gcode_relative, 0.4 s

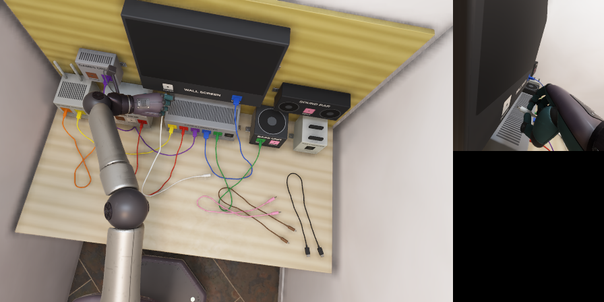R 786 13 216, 45 -37 -81, -1 -91 41, 0, tips 19 37 106, 19 56 108, 7 45 62, -10 43 55, -22 42 50. Base. Camera 309 -151 1158, 33 -6 -94, 11 -99 11

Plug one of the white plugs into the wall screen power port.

G91 G1 X8.5 Y-1.9 Z-3.1 A0.1 B1.5 C0.5 S0.0
